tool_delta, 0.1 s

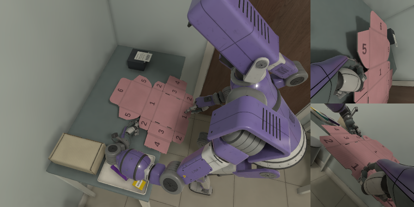R 232 970 599, -30 95 0, -95 -30 0, 0, tips 33 78 95, 29 110 121, 5 40 64, -10 38 59. L -69 888 469, 87 5 49, 43 -59 -69, 0, tips 32 -78 95, 29 -110 121, 6 -40 64, -10 -37 58. Base. Camera 1670, 0 83 56, 100 1 0

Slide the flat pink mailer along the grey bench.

R503505482497499504500t500500501i500500500m500500500r500500501 L500500500500500500500t500500499m500500500r500500500 B500500500
